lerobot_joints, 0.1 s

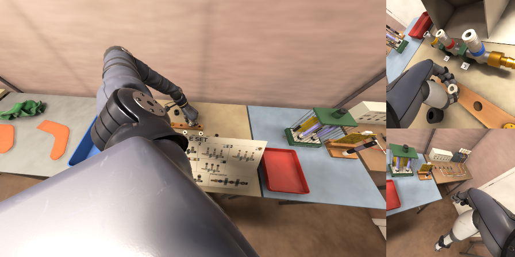R joints -2 119 21 113 104 -62 35, 476 -354 537, 0 0 -100, 100 0 0, 96, tips 15 -12 123, 21 106 124, 4 106 125, -13 107 122, -28 104 102. L joints 39 81 -90 83 148 -40 -116, 329 457 44, 0 0 -100, -34 94 0, 17, tips 15 -31 124, 24 -62 125, 6 -63 126, -10 -40 63, -21 -39 57. Torso joints 888. Base. Head 57 58. Camera 88 58 734, 29 44 -85, 83 -55 0
{"right_j1.pos": -2.3, "right_j2.pos": 119.2, "right_j3.pos": 20.5, "right_j4.pos": 113.1, "right_j5.pos": 103.7, "right_j6.pos": -61.6, "right_j7.pos": 34.6, "right_grip.pos": 100, "right_thumb_x.pos": 14.9, "right_thumb_y.pos": -12.1, "right_thumb_z.pos": 123.1, "right_index_x.pos": 21.1, "right_index_y.pos": 105.7, "right_index_z.pos": 124.2, "right_middle_x.pos": 3.9, "right_middle_y.pos": 106.3, "right_middle_z.pos": 125.3, "right_ring_x.pos": -12.5, "right_ring_y.pos": 106.7, "right_ring_z.pos": 121.6, "right_little_x.pos": -28.2, "right_little_y.pos": 104.4, "right_little_z.pos": 102.2, "left_j1.pos": 38.8, "left_j2.pos": 81.0, "left_j3.pos": -90.4, "left_j4.pos": 82.6, "left_j5.pos": 148.3, "left_j6.pos": -39.7, "left_j7.pos": -116.2, "left_grip.pos": 18, "left_thumb_x.pos": 15.3, "left_thumb_y.pos": -30.6, "left_thumb_z.pos": 124.2, "left_index_x.pos": 23.8, "left_index_y.pos": -61.7, "left_index_z.pos": 125.4, "left_middle_x.pos": 6.2, "left_middle_y.pos": -63.4, "left_middle_z.pos": 125.7, "left_ring_x.pos": -10.0, "left_ring_y.pos": -40.1, "left_ring_z.pos": 63.1, "left_little_x.pos": -21.0, "left_little_y.pos": -39.4, "left_little_z.pos": 56.8, "t1.pos": 887.6, "forward.pos": 0.0, "left.pos": 0.0, "turn_left.pos": 0.0, "pan.pos": 56.6, "tilt.pos": 58.1}

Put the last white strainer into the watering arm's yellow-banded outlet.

{"right_j1.pos": -2.2, "right_j2.pos": 119.1, "right_j3.pos": 20.5, "right_j4.pos": 113.1, "right_j5.pos": 103.7, "right_j6.pos": -61.6, "right_j7.pos": 34.6, "right_grip.pos": 100, "right_thumb_x.pos": 14.9, "right_thumb_y.pos": -12.0, "right_thumb_z.pos": 123.1, "right_index_x.pos": 21.1, "right_index_y.pos": 105.6, "right_index_z.pos": 124.3, "right_middle_x.pos": 3.9, "right_middle_y.pos": 106.3, "right_middle_z.pos": 125.3, "right_ring_x.pos": -12.6, "right_ring_y.pos": 106.7, "right_ring_z.pos": 121.6, "right_little_x.pos": -28.2, "right_little_y.pos": 104.3, "right_little_z.pos": 102.2, "left_j1.pos": 39.6, "left_j2.pos": 82.6, "left_j3.pos": -90.0, "left_j4.pos": 84.5, "left_j5.pos": 147.0, "left_j6.pos": -40.0, "left_j7.pos": -114.4, "left_grip.pos": 2, "left_thumb_x.pos": 15.8, "left_thumb_y.pos": -39.3, "left_thumb_z.pos": 121.7, "left_index_x.pos": 23.0, "left_index_y.pos": -56.0, "left_index_z.pos": 123.7, "left_middle_x.pos": 6.2, "left_middle_y.pos": -57.2, "left_middle_z.pos": 123.7, "left_ring_x.pos": -10.0, "left_ring_y.pos": -40.1, "left_ring_z.pos": 60.1, "left_little_x.pos": -20.5, "left_little_y.pos": -40.4, "left_little_z.pos": 54.9, "t1.pos": 887.7, "forward.pos": 0.1, "left.pos": 0.0, "turn_left.pos": 0.0, "pan.pos": 56.5, "tilt.pos": 58.0}
